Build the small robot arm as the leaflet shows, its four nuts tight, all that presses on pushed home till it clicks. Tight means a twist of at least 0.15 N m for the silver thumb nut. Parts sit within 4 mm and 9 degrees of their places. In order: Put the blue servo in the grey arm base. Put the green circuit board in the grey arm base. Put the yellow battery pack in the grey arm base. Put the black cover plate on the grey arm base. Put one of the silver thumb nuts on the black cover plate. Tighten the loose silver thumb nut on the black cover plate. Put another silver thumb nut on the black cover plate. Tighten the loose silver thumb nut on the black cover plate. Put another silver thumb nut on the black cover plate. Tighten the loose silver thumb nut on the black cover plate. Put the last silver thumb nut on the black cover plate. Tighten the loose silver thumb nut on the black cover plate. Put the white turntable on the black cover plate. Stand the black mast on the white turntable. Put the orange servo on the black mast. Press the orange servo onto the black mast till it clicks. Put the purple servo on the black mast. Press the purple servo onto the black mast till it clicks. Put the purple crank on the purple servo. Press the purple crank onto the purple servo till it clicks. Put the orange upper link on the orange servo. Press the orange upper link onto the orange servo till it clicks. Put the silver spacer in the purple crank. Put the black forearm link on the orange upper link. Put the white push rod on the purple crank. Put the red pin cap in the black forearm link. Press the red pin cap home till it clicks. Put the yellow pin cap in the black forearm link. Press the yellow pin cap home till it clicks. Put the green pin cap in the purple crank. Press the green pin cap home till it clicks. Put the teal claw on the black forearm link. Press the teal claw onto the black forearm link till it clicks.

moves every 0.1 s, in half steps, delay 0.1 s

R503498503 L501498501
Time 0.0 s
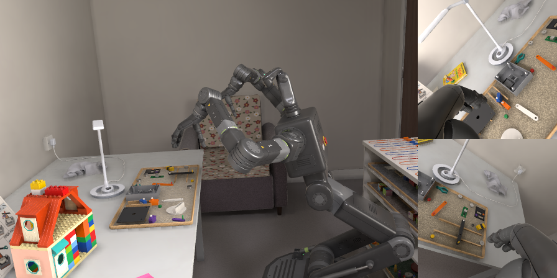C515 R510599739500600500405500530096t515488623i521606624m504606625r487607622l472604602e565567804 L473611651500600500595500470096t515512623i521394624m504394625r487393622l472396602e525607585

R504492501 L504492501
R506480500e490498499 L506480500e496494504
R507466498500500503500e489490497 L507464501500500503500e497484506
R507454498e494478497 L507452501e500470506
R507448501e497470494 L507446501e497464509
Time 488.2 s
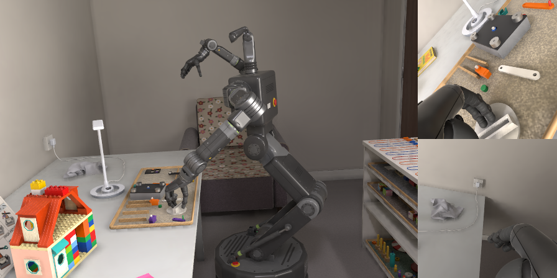C515 R468560867488591460404500528096t515488623i521606624m504606625r487607622l472604602e557562903 L457672638500600500590500456027t515474624i523432625m506432625r490460566l479461560e535575639

hold
hold
Lt500497500i500502500m500502500
Lt500494500i500504500m500505500
hold
L499498501t500495500i500504500m500505500
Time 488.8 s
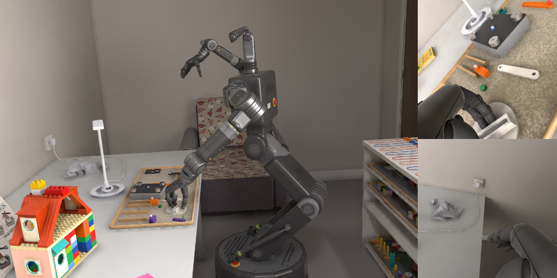C515 R468560867488591460404500528096t515488623i521606624m504606625r487607622l472604602e557562903 L457672638500600500590500456020t515470624i523435625m506436625r490460566l479461560e535575639

Lt500496500i500504500m500505500
Lt500496500i500504500m500505500
Lt500496500i500504500m500501500
Lt500499500i501500500m500501500
Lt502480493i499508497m499510496r500500498l500500499
Lt505463481i497518492m499519490r500500497l500500497
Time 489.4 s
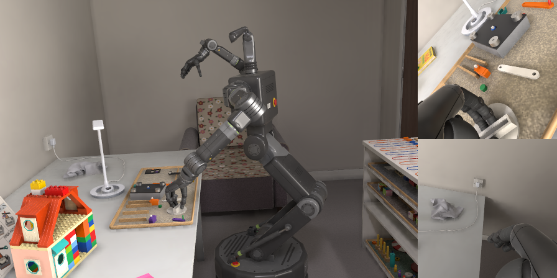C515 R468560867488591460404500528096t515488623i521606624m504606625r487607622l472604602e557562903 L457672638500600500590500456012t515467625i524439626m506440626r490460566l479461560e535575639

Lt507453469i495524488m498524485r500500497l501500497
L499492501t507454470r500500497
L499488501t507454470i494524489m495525485r500500497l501499498
L500482503r500500497l501500498
L500478503m497527484r500500497l500500498
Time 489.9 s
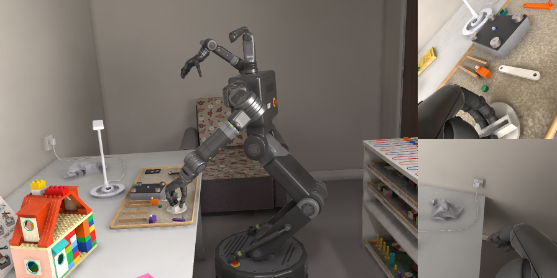C515 R468560867488591460404500528096t515488623i521606624m504606625r487607622l472604602e557562903 L457671638500600500590500456008t515463624i525441625m507440625r490460561l479460555e535575639

L499474501i495525488r500499497l500500498
L499476501
L499484501r500499498l500499498
hold
hold
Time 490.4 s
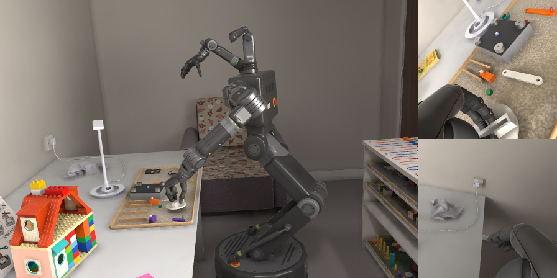C515 R468560867488591460404500528096t515488623i521606624m504606625r487607622l472604602e557562903 L457666638500600500590500456008t515463624i523440625m506441625r490459558l479460552e536571640

Li496526487r500499499l500499499
hold
L499488504500502500500
L497470506500508500500t508455471m499525485r499499499e504484501
L492454512500516500500e501478501
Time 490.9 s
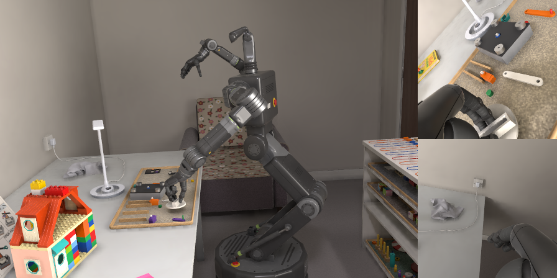C515 R468560866488591460404500528096t515488623i521606624m504606625r487607622l472604602e557562903 L457665638500600500589500455008t515463624i522440625m505441625r490458557l478458551e537571640

L481446523500528500500e487482499
L468450536500534500500e477486498
L460456548503538500500
L455464553503538500500
L452470556503538500500
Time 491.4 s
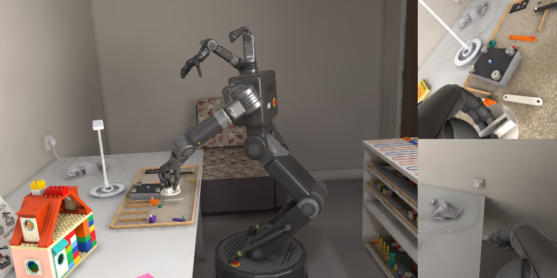C515 R468560867488591460404500528096t515488623i521606624m504606625r487607622l472604602e557562903 L451653646500600501574500433008t515463624i522440625m506441625r490458556l478458551e533567639

L449476559503538500500
L446478562503538500500
L445482564503538500500
L446484562503538500500
L448488563504538501500
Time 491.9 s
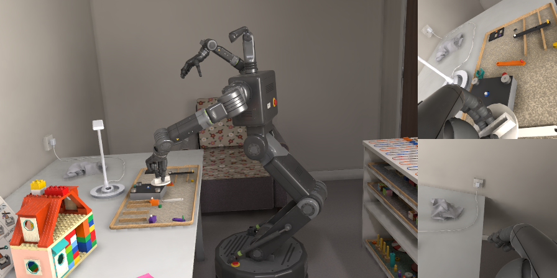C515 R468560867488591460404500528096t515488623i521606624m504606625r487607622l472604602e557562903 L438648661501600503548502412008t515463624i522440625m506441625r490458556l478458551e518570639

L449490562504538501500
L448494561501538501500
L450498558501538501500
L453506555503538500500t506455471i497526487
L459512549503538500500
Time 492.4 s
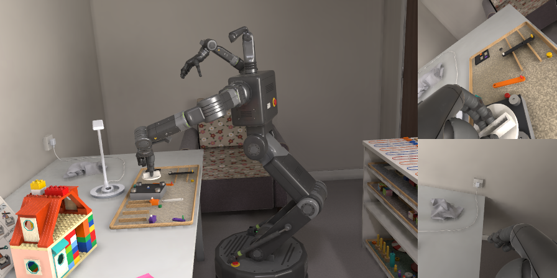C515 R467560867489591460404500528096t515488623i521606624m504606625r487607622l472604602e557562903 L426647675501600505518505402008t515463624i522440625m506441625r490458556l478458551e498574643

L464524543500538500500
L474536533500534500500
L485540522500528500500
L493540510500518500500
L500528503
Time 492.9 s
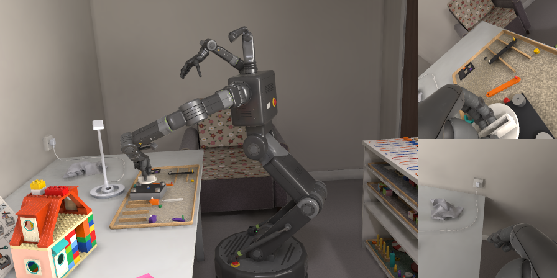C515 R467561867489591460404500528096t515488623i521606624m504606625r487607622l472604602e557562903 L418655685504600506486506401008t515463624i524441625m507441625r490458556l478458551e479578652

L501514501
hold
hold
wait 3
L503496500
hold
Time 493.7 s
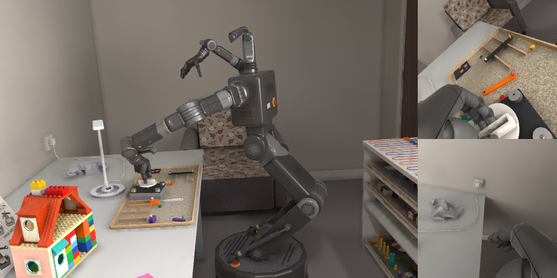C515 R467561867489591460404500528096t515488623i521606624m504606625r487607622l472604602e557562903 L417659685504600505484506401008t515463624i524441625m507441625r490458556l478458551e477580653

L503496500
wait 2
L501502501
L501506501
L501510501497500500500
L500508500
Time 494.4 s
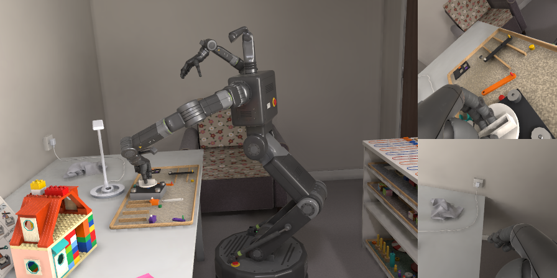C515 R467561867489591460404500528096t515488623i521606624m504606625r487607622l472604602e557562903 L418659685504600505484506401008t515463624i524441625m507441625r490458556l478458551e477580653

L501504501
L501500501
hold
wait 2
L500500500500500503500
hold
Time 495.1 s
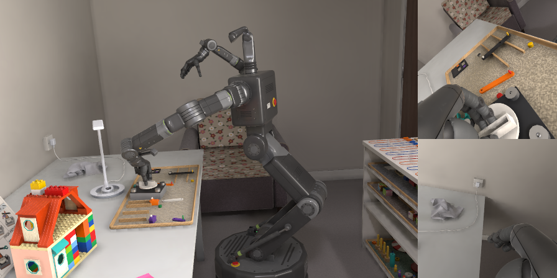C515 R467561867489591460404500528096t515488623i521606624m504606625r487607622l472604602e557562903 L418661685504600504484505401008t515463624i524441625m507441625r490458556l478458551e476580653

L501502501
L501502501499500501500
hold
L501500501
L501500501t507455472m498526484
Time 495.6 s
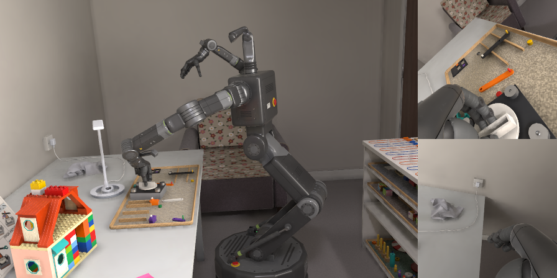C515 R467561867489591460404500528096t515488623i521606624m504606625r487607622l472604602e557562903 L418662685502600504484504401008t515463624i524441625m507441625r490458556l478458551e477580653

L501502501
hold
L501500501
hold
hold
